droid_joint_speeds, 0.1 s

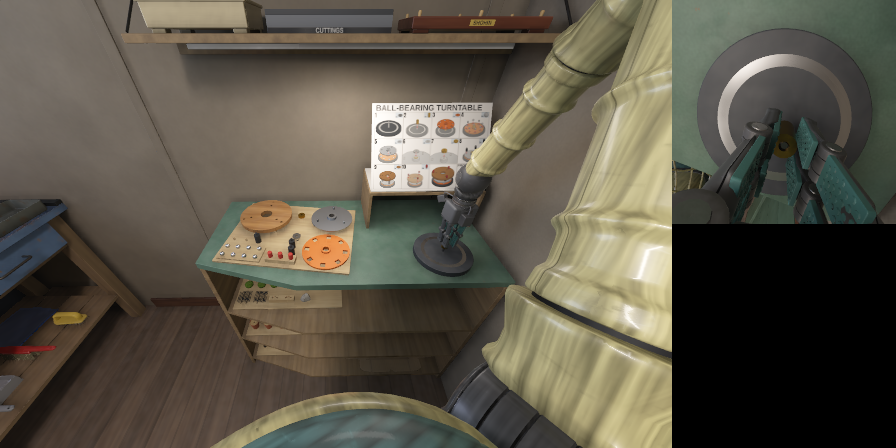R joints 160 29 -39 118 -16 -29 -15, 467 -644 79, 0 0 -100, -30 -95 -1, 17. Torso joints 635. Camera 126 -40 614, 69 -36 -63, -46 -89 0

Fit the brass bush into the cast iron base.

[-0.08, 0.04, 0.02, 0.01, -0.01, 0.09, 0.01, 1.00, 0.000]
